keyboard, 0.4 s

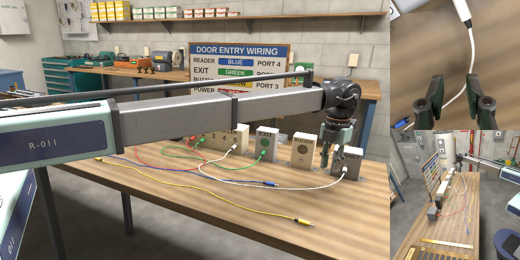R 417 405 768, 0 100 0, 59 0 -80, 26. Base. Camera 1345, 0 35 94, 100 1 0

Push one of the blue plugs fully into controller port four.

> a34 w2 e16
